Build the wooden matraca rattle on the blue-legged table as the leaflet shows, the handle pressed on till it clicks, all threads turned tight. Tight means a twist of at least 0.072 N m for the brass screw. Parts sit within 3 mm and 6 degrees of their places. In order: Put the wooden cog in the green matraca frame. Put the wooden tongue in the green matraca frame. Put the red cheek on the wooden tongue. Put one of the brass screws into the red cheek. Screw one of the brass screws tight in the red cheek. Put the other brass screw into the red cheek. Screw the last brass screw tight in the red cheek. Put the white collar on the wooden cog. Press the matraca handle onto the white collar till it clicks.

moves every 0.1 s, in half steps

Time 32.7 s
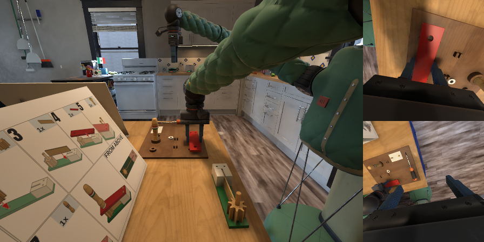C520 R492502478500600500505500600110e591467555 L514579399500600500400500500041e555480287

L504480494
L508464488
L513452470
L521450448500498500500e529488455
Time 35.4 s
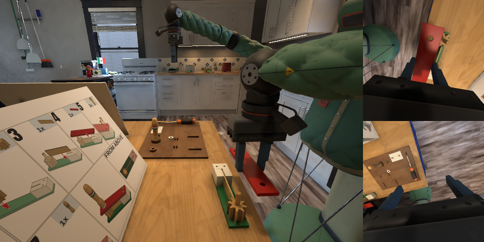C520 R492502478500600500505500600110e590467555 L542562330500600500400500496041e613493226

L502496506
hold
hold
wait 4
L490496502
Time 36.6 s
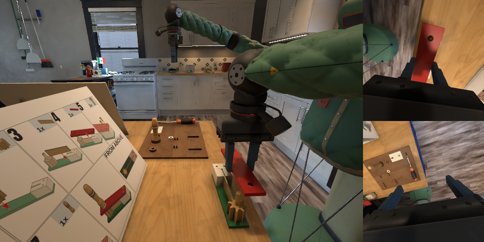C520 R492502478500600500505500600110e590467555 L536562330500600500400500496041e609490229

L474504501
L486506500
L494506500
hold
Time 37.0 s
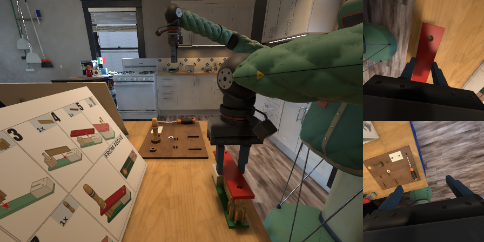C520 R492502478500600500505500600110e591467555 L530563329500600500400500496041e607490230

hold
L502498502
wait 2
L500498500500498500500
hold
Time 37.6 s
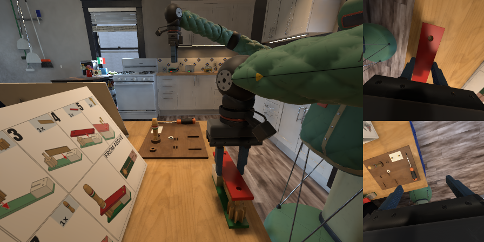C520 R492502478500600500505500600110e591467555 L530564329500600500400500495041e606490230

L502502502
L502506502
L502508502
L502506502
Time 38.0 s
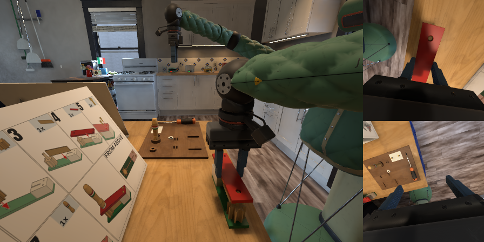C520 R492502478500600500505500600110e591467555 L530566329500600500400500495041e606491230

L502506502
L502508500
L502508500
L502508502
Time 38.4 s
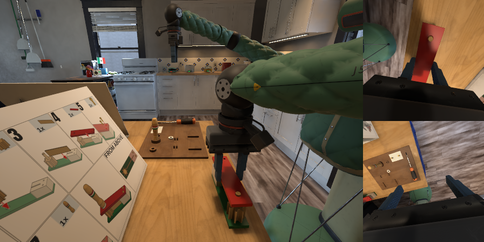C520 R492502478500600500505500600110e591467555 L530568329500600500400500495041e606492230

L502506502
L504506502
L504508502
L502508502
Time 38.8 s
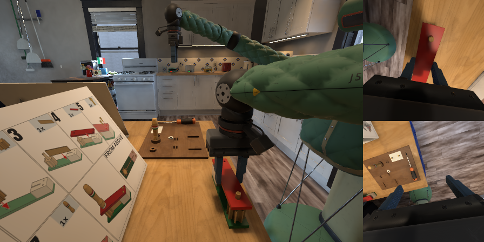C520 R492502478500600500505500600110e591467555 L530570329500600500400500495041e605493230

L502508500
L502506500
L502504502e488496508
L502502502e488494508
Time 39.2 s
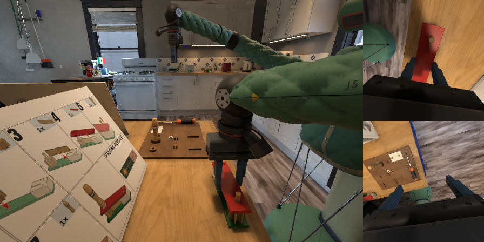C520 R492502478500600500505500600110e591467555 L530572329500600500400500495041e605493230

L502500502
hold
hold
L502496502
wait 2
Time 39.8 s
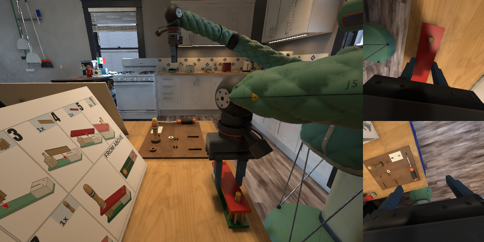C520 R492502478500600500505500600110e590467555 L530572329500600500400500495041e605493230

hold
L502498500500500500519
hold
hold
hold
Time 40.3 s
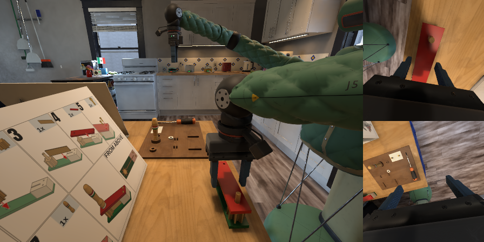C520 R492502478500600500505500600110e591467555 L530572329500600500400500495060e605493230

L502496502
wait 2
L500480504
L498464512
L491454532
